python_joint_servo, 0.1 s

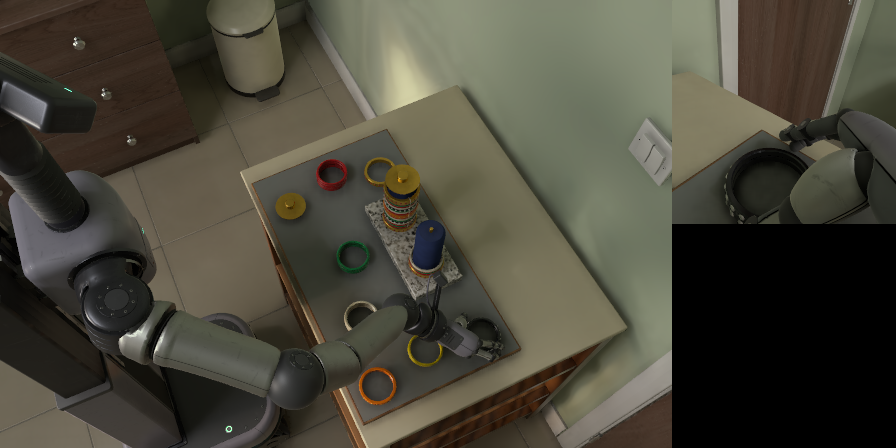R joints 77 45 66 71 19 51 -17, 654 -325 831, 66 12 -74, 27 -96 8, 81, tips 12 -8 104, 20 85 106, 5 86 105, -8 34 55. Torso joints 801. Base. Camera 272 -633 2117, 15 45 -88, 92 -39 -5
arm.servo_j([1.339, 0.793, 1.147, 1.242, 0.325, 0.885, -0.297])
arm.gripper.move(0.081)
arm.move_thumb(0.012, -0.008, 0.104)
arm.move_index(0.020, 0.085, 0.106)
arm.move_middle(0.005, 0.086, 0.105)
arm.move_ring(-0.008, 0.034, 0.055)
torso.move(0.801)
base.move(0.000, 0.000, 0.000)

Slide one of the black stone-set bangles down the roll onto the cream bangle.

arm.servo_j([1.340, 0.793, 1.147, 1.240, 0.326, 0.883, -0.298])
arm.gripper.move(0.080)
arm.move_thumb(0.012, -0.005, 0.105)
arm.move_middle(0.005, 0.084, 0.105)
